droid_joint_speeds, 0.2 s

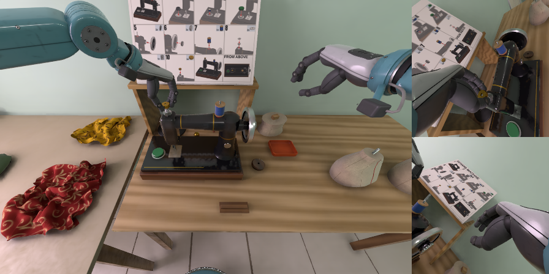R joints 118 78 -88 134 50 -48 58, 532 -236 368, 55 18 -81, 77 25 58, 22, tips 15 28 124, 23 65 126, 7 65 125. L joints 126 41 -103 99 96 -55 21, 565 122 288, -1 1 -100, -77 64 1, 16, tips 17 -31 124, 24 -62 125, 6 -63 125. Torso joints 225. Base. Head 0 46. Camera 184 0 540, 70 0 -72, 0 -100 0

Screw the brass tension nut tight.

[-0.03, -0.01, -0.02, 0.00, -0.05, 0.02, 0.02, 0.77, 0.000, 0.000, 0.000, 0.000, 0.000, 0.000, 0.000, 0.000, 0.000, -0.47, -0.09, 0.44, -0.74, 1.19, -0.32, -2.62, 0.98, -0.001, -0.007, -0.001, 0.003, 0.005, 0.000, 0.000, 0.007, 0.001, 0.010, 0.000, 0.000, 0.00, 0.00, 0.00]
